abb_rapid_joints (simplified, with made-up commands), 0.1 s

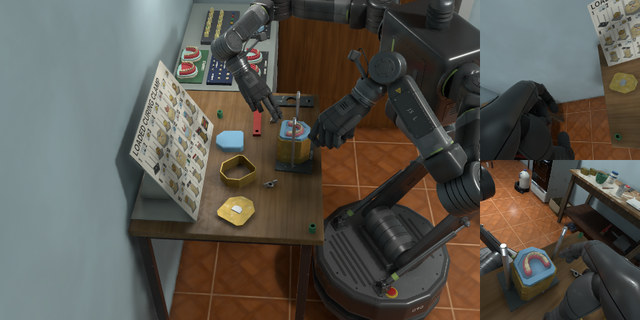R joints 90 45 -86 85 129 -83 -51, 426 -161 184, -33 -2 -94, -10 99 1, 96, tips 15 -12 123, 24 105 124, 6 105 125, -10 40 66, -21 39 60. L joints 90 50 -48 120 72 -109 58, 432 215 354, 1 0 -100, -100 0 -1, 19, tips 17 -23 107, 17 -71 108, 6 -43 74, -10 -40 66, -22 -39 59. Torso joints 282. Base. Camera 947 1007 1219, -24 -67 -70, -93 37 -3
T_ROB_R: MoveAbsJ [89.6,44.9,-86.4,85.3,128.8,-83.4,-51.0], v10, fine, tool0;
T_ROB_R: g_MoveTo 96.0;
T_ROB_R: Set_thumb [14.9,-11.9,123.1];
T_ROB_R: Set_index [23.9,104.7,124.3];
T_ROB_R: Set_middle [5.9,105.3,125.2];
T_ROB_R: Set_ring [-9.7,40.1,65.8];
T_ROB_R: Set_little [-21.1,38.7,59.8];
T_ROB_L: MoveAbsJ [89.8,49.7,-48.3,120.3,71.9,-109.3,57.8], v10, fine, tool0;
T_ROB_L: g_MoveTo 18.6;
T_ROB_L: Set_thumb [16.8,-23.4,106.8];
T_ROB_L: Set_index [16.8,-70.6,107.8];
T_ROB_L: Set_middle [6.2,-43.4,74.0];
T_ROB_L: Set_ring [-9.9,-40.1,65.8];
T_ROB_L: Set_little [-21.6,-38.7,59.5];
Set_torso [282.0];
Set_base [0.0,0.0,0.0];

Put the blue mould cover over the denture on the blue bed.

T_ROB_R: MoveAbsJ [86.7,38.7,-86.2,73.6,124.8,-92.9,-73.6], v500, fine, tool0;
T_ROB_R: Set_thumb [15.0,-11.7,123.0];
T_ROB_R: Set_index [24.2,105.3,124.5];
T_ROB_R: Set_ring [-9.7,40.2,65.0];
T_ROB_R: Set_little [-20.9,38.7,59.8];
T_ROB_L: MoveAbsJ [89.9,49.7,-48.3,120.3,72.0,-109.4,57.9], v10, fine, tool0;
T_ROB_L: g_MoveTo 18.5;
T_ROB_L: Set_thumb [16.8,-22.7,107.6];
T_ROB_L: Set_index [16.7,-70.2,107.9];
T_ROB_L: Set_middle [6.2,-43.5,74.1];
T_ROB_L: Set_ring [-9.9,-40.1,65.7];
T_ROB_L: Set_little [-21.4,-38.7,59.5];
